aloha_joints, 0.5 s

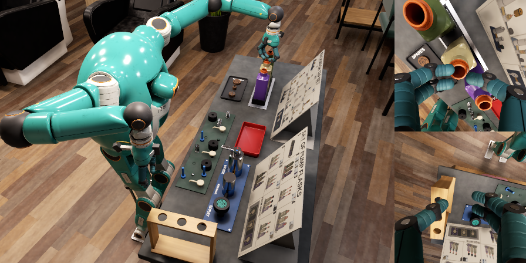R joints 99 121 -78 126 -67 94 102, 269 -434 1092, 0 0 -100, -26 97 0, 36, tips 0 -27 145, 12 26 147, -12 26 147. L joints 82 84 -74 75 -80 87 -27, 488 492 997, -1 0 -100, 80 -60 0, 15, tips 0 16 130, 12 -16 131, -12 -16 130. Torso joints 483. Base. Camera 605 -985 1866, -23 69 -69, 95 31 0
[1.432, 1.459, -1.292, 1.307, -1.388, 1.525, -0.473, 0.12, 0.000, 0.016, 0.130, 0.012, -0.016, 0.131, -0.012, -0.016, 0.130, 1.728, 2.111, -1.362, 2.191, -1.172, 1.636, 1.774, 0.29, 0.000, -0.027, 0.145, 0.012, 0.026, 0.147, -0.012, 0.026, 0.147, 0.483, 0.000, 0.000, 0.000]

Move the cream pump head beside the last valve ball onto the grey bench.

[1.499, 1.479, -1.304, 1.547, -1.375, 1.536, -0.214, 0.12, 0.000, 0.016, 0.130, 0.012, -0.016, 0.131, -0.012, -0.016, 0.130, 1.725, 2.108, -1.365, 2.190, -1.174, 1.634, 1.774, 0.28, 0.000, -0.027, 0.145, 0.012, 0.026, 0.146, -0.012, 0.026, 0.147, 0.484, 0.000, 0.000, 0.000]
